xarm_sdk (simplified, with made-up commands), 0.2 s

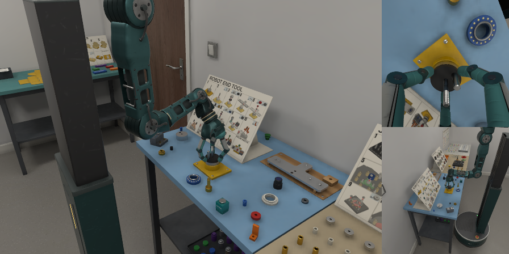R 369 3 911, 0 0 -100, -40 92 0, 52, tips 0 -32 152, 29 17 152, -31 18 152. Base. Camera -245 -792 1529, 49 76 -44, 84 -55 -2
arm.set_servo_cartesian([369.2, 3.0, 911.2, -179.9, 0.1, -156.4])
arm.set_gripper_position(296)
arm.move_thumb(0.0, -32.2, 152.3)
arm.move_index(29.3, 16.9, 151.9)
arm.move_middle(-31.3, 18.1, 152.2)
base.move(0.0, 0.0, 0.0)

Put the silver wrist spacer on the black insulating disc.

arm.set_servo_cartesian([369.1, 2.9, 908.2, -179.9, 0.1, -156.4])
arm.set_gripper_position(211)
arm.move_thumb(-1.0, -16.5, 147.0)
arm.move_index(11.3, 9.9, 145.9)
arm.move_middle(-12.3, 2.1, 144.2)
base.move(0.1, 0.0, 0.0)
